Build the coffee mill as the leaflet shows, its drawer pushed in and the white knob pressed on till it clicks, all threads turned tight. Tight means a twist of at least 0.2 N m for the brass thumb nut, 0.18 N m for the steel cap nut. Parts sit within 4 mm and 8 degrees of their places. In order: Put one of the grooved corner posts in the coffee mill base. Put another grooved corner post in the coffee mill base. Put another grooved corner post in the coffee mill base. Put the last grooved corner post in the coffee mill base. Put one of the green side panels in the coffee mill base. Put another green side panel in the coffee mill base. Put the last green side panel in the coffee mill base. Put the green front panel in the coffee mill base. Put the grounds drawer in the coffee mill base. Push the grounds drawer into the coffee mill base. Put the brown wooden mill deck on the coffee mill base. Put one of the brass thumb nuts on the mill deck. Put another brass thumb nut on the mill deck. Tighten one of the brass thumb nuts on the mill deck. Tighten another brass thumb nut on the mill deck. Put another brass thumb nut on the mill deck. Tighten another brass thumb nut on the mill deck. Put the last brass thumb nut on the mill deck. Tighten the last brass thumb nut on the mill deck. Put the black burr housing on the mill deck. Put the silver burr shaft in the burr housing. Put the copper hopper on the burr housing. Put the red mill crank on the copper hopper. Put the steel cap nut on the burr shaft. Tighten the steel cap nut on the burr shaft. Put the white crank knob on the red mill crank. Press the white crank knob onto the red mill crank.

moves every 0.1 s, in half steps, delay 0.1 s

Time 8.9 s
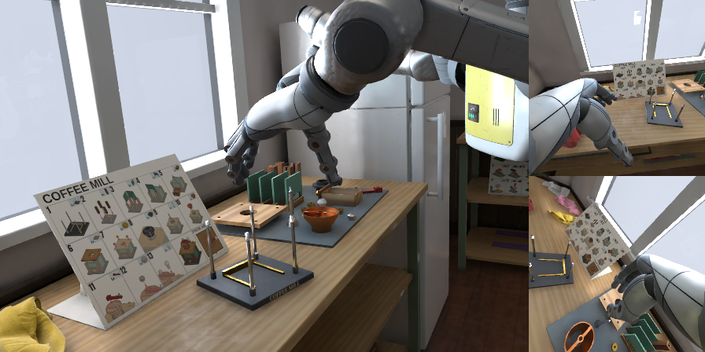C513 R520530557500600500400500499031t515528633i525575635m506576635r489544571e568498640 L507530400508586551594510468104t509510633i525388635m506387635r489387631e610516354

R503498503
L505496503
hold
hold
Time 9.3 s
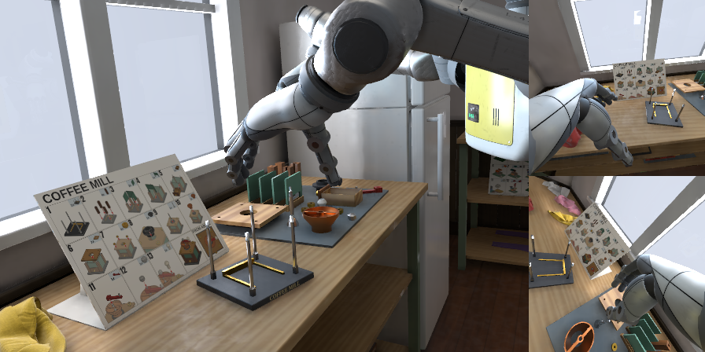C513 R520530557500600500400500499039t514523634i526578636m506578635r489544571e568498640 L507530400508586551594510468104t509510633i525388635m506387635r489387631e610516354

hold
R504500501
R508502500497500497500
R514504496492500494500
R518508491485500492500
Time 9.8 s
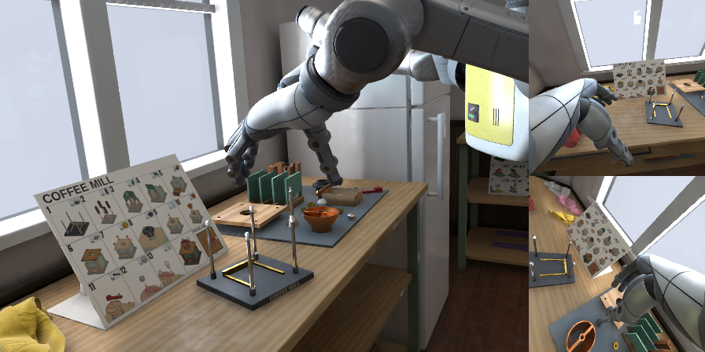C513 R521530557501600498400501499039t514523634i526578636m506578635r489544571e569498640 L507530400508586551594510468104t509510633i525388635m506387635r489387631e610516354

R525514487480500487500
R532514481472500483500
R539512477468502480500
R547508475462504475500
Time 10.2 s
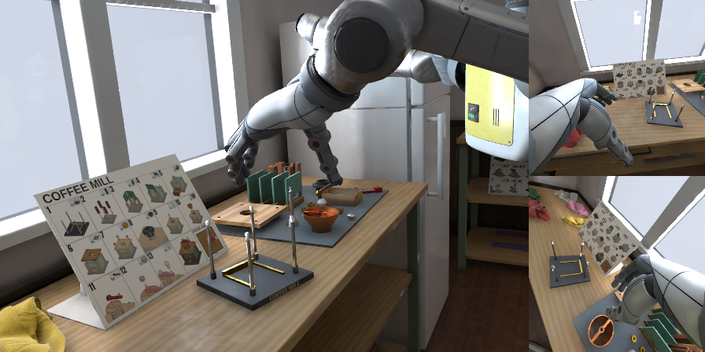C513 R527533552512598482401512498039t514523634i526578636m506578635r489544571e571502643 L507530400508586551594510468104t509510633i525388635m506387635r489387631e610516354

R550502472457506470500e533530522
R552494469449510466500e540534524
R552482469444514463500e544536523 L503498503
R550468472441518458500e548534524
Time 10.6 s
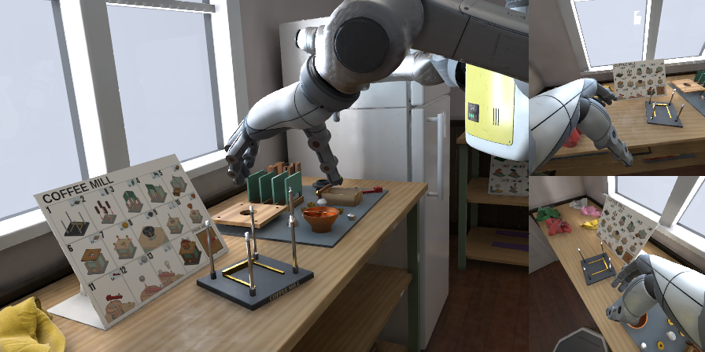C513 R539532544530581450406533496039t514523634i526578636m506578635r489544571e578508647 L507530400508586551594510468104t509510633i525388635m506387635r489387631e610516354

R543452476436522453500e555538527
R531436485431526450500e561536525
R516424498429532445500e562532523
R497414513428538441500e569528525
